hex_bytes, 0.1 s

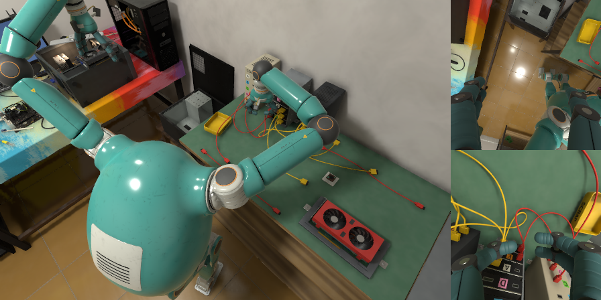R 119 777 802, 5 99 12, -95 1 32, 25, tips 0 -21 130, 12 20 131, -12 21 130. L -483 502 853, 0 100 0, 91 0 -41, 126, tips 0 75 145, 12 -74 147, -12 -74 147. Base. Camera 1722, -3 79 62, 100 4 0

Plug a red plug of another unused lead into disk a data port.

8838AE8377E87FA71ECC7800800800800800800800800800800800800800800800000800800800800800800800800800800800800
